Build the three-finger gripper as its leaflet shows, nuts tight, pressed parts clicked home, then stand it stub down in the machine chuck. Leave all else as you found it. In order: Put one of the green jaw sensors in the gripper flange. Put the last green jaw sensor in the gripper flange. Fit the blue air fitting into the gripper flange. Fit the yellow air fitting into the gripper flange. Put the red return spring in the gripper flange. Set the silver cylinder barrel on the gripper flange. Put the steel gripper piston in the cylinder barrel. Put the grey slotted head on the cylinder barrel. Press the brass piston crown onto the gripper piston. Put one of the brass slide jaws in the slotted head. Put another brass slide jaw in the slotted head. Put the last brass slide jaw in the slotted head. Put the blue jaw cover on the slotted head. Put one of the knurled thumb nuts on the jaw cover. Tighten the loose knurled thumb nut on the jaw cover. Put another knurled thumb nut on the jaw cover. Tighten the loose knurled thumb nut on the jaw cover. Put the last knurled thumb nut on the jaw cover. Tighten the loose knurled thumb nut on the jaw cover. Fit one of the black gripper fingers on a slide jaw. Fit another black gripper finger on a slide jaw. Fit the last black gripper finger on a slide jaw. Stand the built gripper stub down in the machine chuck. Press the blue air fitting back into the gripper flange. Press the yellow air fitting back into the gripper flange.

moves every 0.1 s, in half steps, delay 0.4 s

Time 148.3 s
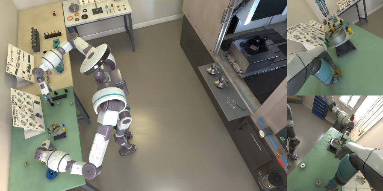C557 R261902512500600501522501402106t521493654i530617657m506622655e317838626 L274943400500600500544500410009t521462654i523421655m509446593e388879341

Ri500505498 Lt500494500i500505500
Ri501505498 Lt500498499i500502499
Ri501506498 Lt501494498i501505498m500500498
Ri501506498 Lt501491496i502509496m500501496
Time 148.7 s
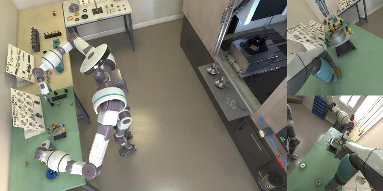C557 R261902512500600501522501402106t521493654i529617657m506622655e317838626 L274943400500600500544500410000t521457654i524426655m509446593e388879341

Ri500506498 L500498500t501489496i502510496
Ri500505498 L500494500i502510497m500500496
Ri500505498 L500486500i501510497m500500496
Ri500505498 L501472502m500500496
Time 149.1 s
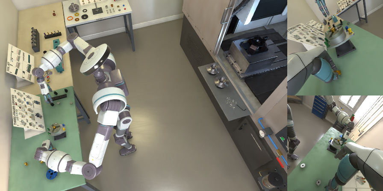C557 R261902512500600501522501402106t521493654i530617657m506622655e317838626 L274943400500600500544500410000t521455654i524428655m509446593e388879341

Ri500505498 L502454510m500500496
Ri500506498 L507430527
Ri500506498 L514414546m500500496
Ri500506498 L518412562500502500500
